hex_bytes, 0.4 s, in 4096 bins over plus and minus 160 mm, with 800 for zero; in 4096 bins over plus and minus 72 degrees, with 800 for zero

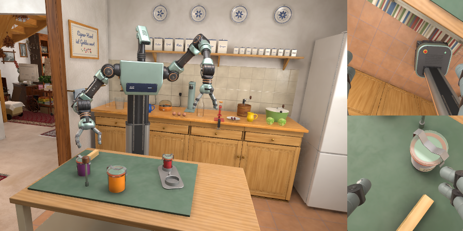R -444 454 1109, 31 80 -51, -85 0 -52, 88, tips 0 -53 145, 12 52 147, -12 52 147. L 218 258 1351, 0 100 0, -96 0 -26, 126, tips 0 75 145, 12 -74 147, -12 -74 147. Base. Camera 604, 1 24 97, 100 -5 0

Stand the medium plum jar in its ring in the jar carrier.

9CBA239B27F48108114C38008008008008008008008008008137FC80C800800800000800800800800800800800800800800800800
